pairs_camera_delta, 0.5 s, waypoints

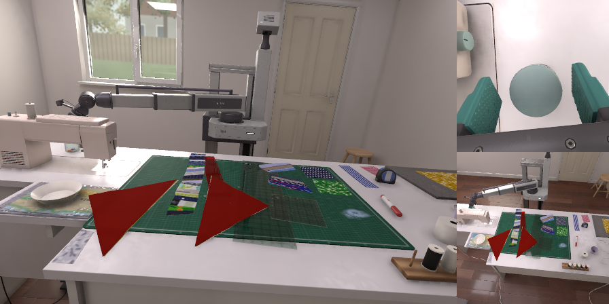R -766 -100 1146, -59 78 19, -11 -32 94, 76. Base. Camera 1187, 7 -95 -31

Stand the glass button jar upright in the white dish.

position x=-4 y=+49 z=+16 rotation rx=+0.0 ry=+0.0 rz=-0.1 | base forward=+0 left=+0 turn_left=+0.0
